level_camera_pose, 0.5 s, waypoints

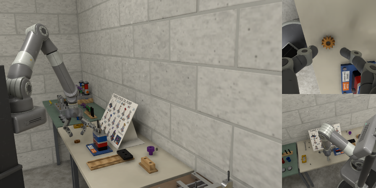R -445 577 1563, 3 100 1, 95 -3 31, 48, tips 0 -37 175, 30 123 159, 0 35 178, -30 125 157. Base. Camera 645, -1 21 98, 100 3 0
R389644641503600501595497531048t500500500i500500500m500500500r500500500 B500500500

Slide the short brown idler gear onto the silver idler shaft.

R389655641503600501595497531048i500503498
